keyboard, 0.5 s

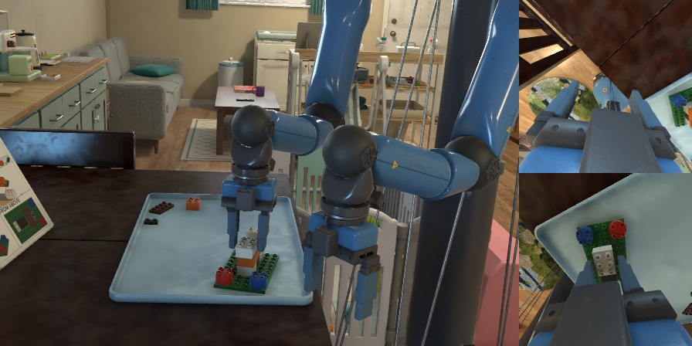R -3 472 1096, 0 100 0, -98 0 19, 44. L 134 446 848, 0 100 0, -64 0 77, 94. Base. Camera 547, 1 29 96, 100 -4 0

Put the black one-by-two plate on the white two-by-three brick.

R> a15 r31 w17 e5
